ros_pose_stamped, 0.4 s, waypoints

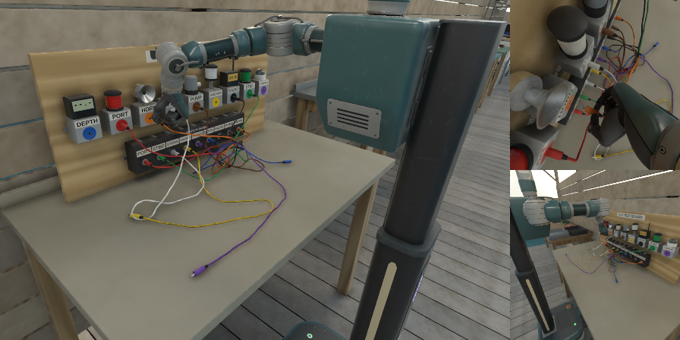R 626 118 206, 36 48 -80, 0 -86 -51, 0, tips 17 37 106, 18 58 108, 6 45 63, -10 43 56, -22 42 51. Base. Camera -189 663 557, 55 -69 -46, -76 -64 5
pose: {position: {x: 0.6262, y: 0.1182, z: 0.2056}, orientation: {x: -0.948, y: 0.050, z: -0.175, w: 0.261}}
gripper: {position: 0.0000}
thumb: {thumb_x: 0.0174, thumb_y: 0.0374, thumb_z: 0.1060}
index: {index_x: 0.0183, index_y: 0.0576, index_z: 0.1084}
middle: {middle_x: 0.0064, middle_y: 0.0446, middle_z: 0.0627}
ring: {ring_x: -0.0100, ring_y: 0.0432, ring_z: 0.0557}
little: {little_x: -0.0220, little_y: 0.0416, little_z: 0.0507}
base: {forward: 0.0000, left: 0.0000, turn_left: 0.000}

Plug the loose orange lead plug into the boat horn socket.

pose: {position: {x: 0.6302, y: 0.1191, z: 0.2056}, orientation: {x: -0.950, y: 0.051, z: -0.170, w: 0.257}}
thumb: {thumb_x: 0.0222, thumb_y: 0.0644, thumb_z: 0.0840}
index: {index_x: 0.0261, index_y: 0.0278, index_z: 0.0819}
middle: {middle_x: 0.0064, middle_y: 0.0447, middle_z: 0.0630}
ring: {ring_x: -0.0102, ring_y: 0.0434, ring_z: 0.0556}
little: {little_x: -0.0217, little_y: 0.0415, little_z: 0.0506}
